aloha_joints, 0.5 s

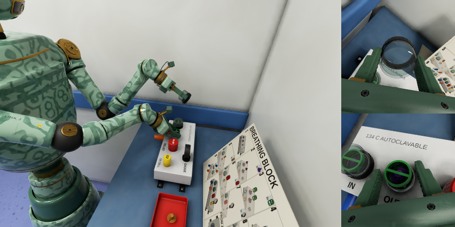R joints 65 -18 -78 47 35 -54 -117, 589 209 952, 65 39 -65, 51 -86 -1, 53. L joints 39 -12 17 113 137 107 152, 598 298 1110, 81 8 -57, 31 -90 31, 53. Torso joints 384. Camera 665 -446 1474, -14 83 -53, 98 19 5
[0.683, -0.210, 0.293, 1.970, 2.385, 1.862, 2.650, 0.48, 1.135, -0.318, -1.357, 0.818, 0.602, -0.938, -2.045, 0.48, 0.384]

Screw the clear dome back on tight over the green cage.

[0.683, -0.211, 0.291, 1.970, 2.384, 1.862, 2.651, 0.39, 1.146, -0.194, -1.317, 1.088, 0.661, -1.101, -2.010, 0.54, 0.384]
